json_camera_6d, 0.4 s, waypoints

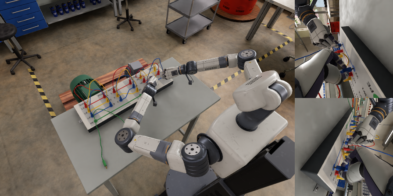R 115 -167 1322, -52 -13 85, -80 43 -42, 2, tips 15 34 123, 16 58 124, 7 45 62, -10 43 56, -22 42 51. L 7 -104 1271, -47 -16 87, -81 47 -36, 2, tips 14 -35 124, 16 -59 125, 7 -45 63, -10 -43 56, -22 -42 51. Base. Camera 1043, 2 -59 -81
{"right": {"position": [0.115, -0.167, 1.322], "rotation": [0.309, 0.894, 0.326, -0.799, 0.429, -0.420], "gripper": 0.002, "thumb": [0.015, 0.034, 0.123], "index": [0.016, 0.058, 0.124], "middle": [0.007, 0.045, 0.062], "ring": [-0.010, 0.043, 0.056], "little": [-0.022, 0.042, 0.051]}, "left": {"position": [0.007, -0.104, 1.271], "rotation": [0.351, 0.868, 0.351, -0.807, 0.471, -0.356], "gripper": 0.002, "thumb": [0.014, -0.035, 0.124], "index": [0.016, -0.059, 0.125], "middle": [0.007, -0.045, 0.063], "ring": [-0.010, -0.043, 0.056], "little": [-0.022, -0.042, 0.051]}, "base": [0.000, 0.000, 0.000]}

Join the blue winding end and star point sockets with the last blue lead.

{"right": {"position": [0.115, -0.166, 1.327], "rotation": [0.312, 0.894, 0.322, -0.800, 0.430, -0.418], "gripper": 0.000, "thumb": [0.016, 0.043, 0.121], "index": [0.018, 0.049, 0.121], "middle": [0.007, 0.045, 0.062], "ring": [-0.011, 0.043, 0.056], "little": [-0.021, 0.041, 0.051]}, "left": {"position": [0.005, -0.100, 1.278], "rotation": [0.352, 0.869, 0.347, -0.807, 0.470, -0.358], "gripper": 0.000, "thumb": [0.016, -0.045, 0.121], "index": [0.017, -0.049, 0.121], "middle": [0.007, -0.045, 0.063], "ring": [-0.010, -0.043, 0.055], "little": [-0.021, -0.042, 0.051]}, "base": [0.000, 0.000, 0.000]}
